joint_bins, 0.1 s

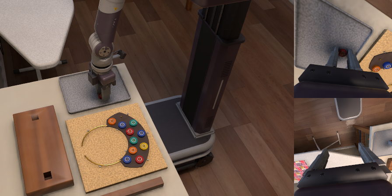R joints -9 27 19 131 0 3 10, 318 -146 234, 0 0 -100, 0 100 0, 94. L joints 2 59 50 57 -1 14 13, 436 204 19, 1 0 -100, -25 97 0, 30. Torso joints 928. Base. Camera 639 991 924, -29 -60 -75, -93 36 7

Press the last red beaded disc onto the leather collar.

128 128 128 128 128 128 128 255 128 128 128 128 128 128 128 1 128 128 128 128
